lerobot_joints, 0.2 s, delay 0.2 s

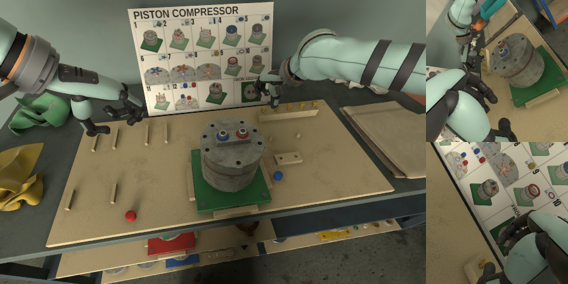R joints 101 62 -86 90 98 -54 42, 644 -154 96, -1 0 -100, 88 47 -1, 16, tips 13 18 91, 15 57 91, 6 36 63. L joints 90 84 -48 127 130 -76 27, 426 144 223, 0 0 -100, -44 90 0, 15, tips 14 -20 91, 14 -58 91, 5 -37 62. Torso joints 155. Base. Head -1 37. Camera 207 -1 460, 63 -1 -78, -2 -100 0
{"right_j1.pos": 101.3, "right_j2.pos": 62.2, "right_j3.pos": -85.9, "right_j4.pos": 89.9, "right_j5.pos": 97.5, "right_j6.pos": -53.8, "right_j7.pos": 41.9, "right_grip.pos": 20, "right_thumb_x.pos": 13.5, "right_thumb_y.pos": 17.8, "right_thumb_z.pos": 90.5, "right_index_x.pos": 14.5, "right_index_y.pos": 57.4, "right_index_z.pos": 91.4, "right_middle_x.pos": 5.5, "right_middle_y.pos": 36.2, "right_middle_z.pos": 62.5, "left_j1.pos": 90.1, "left_j2.pos": 84.2, "left_j3.pos": -47.5, "left_j4.pos": 127.4, "left_j5.pos": 130.0, "left_j6.pos": -76.1, "left_j7.pos": 26.5, "left_grip.pos": 18, "left_thumb_x.pos": 14.2, "left_thumb_y.pos": -20.1, "left_thumb_z.pos": 90.7, "left_index_x.pos": 14.1, "left_index_y.pos": -58.0, "left_index_z.pos": 91.5, "left_middle_x.pos": 5.2, "left_middle_y.pos": -36.6, "left_middle_z.pos": 62.0, "t1.pos": 154.9, "forward.pos": 0.0, "left.pos": 0.0, "turn_left.pos": 0.0, "pan.pos": -1.0, "tilt.pos": 37.0}

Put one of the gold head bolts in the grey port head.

{"right_j1.pos": 102.1, "right_j2.pos": 58.0, "right_j3.pos": -90.7, "right_j4.pos": 87.4, "right_j5.pos": 84.6, "right_j6.pos": -58.6, "right_j7.pos": 71.1, "right_grip.pos": 11, "right_thumb_x.pos": 14.0, "right_thumb_y.pos": 24.4, "right_thumb_z.pos": 88.6, "right_index_x.pos": 15.4, "right_index_y.pos": 50.9, "right_index_z.pos": 89.4, "right_middle_x.pos": 5.5, "right_middle_y.pos": 36.2, "right_middle_z.pos": 60.5, "left_j1.pos": 90.1, "left_j2.pos": 84.2, "left_j3.pos": -47.5, "left_j4.pos": 127.4, "left_j5.pos": 130.0, "left_j6.pos": -76.1, "left_j7.pos": 26.6, "left_grip.pos": 18, "left_thumb_x.pos": 14.3, "left_thumb_y.pos": -20.1, "left_thumb_z.pos": 90.7, "left_index_x.pos": 14.0, "left_index_y.pos": -57.6, "left_index_z.pos": 91.4, "left_middle_x.pos": 5.2, "left_middle_y.pos": -36.6, "left_middle_z.pos": 61.7, "t1.pos": 154.9, "forward.pos": 0.0, "left.pos": -0.1, "turn_left.pos": 0.0, "pan.pos": -1.0, "tilt.pos": 37.0}
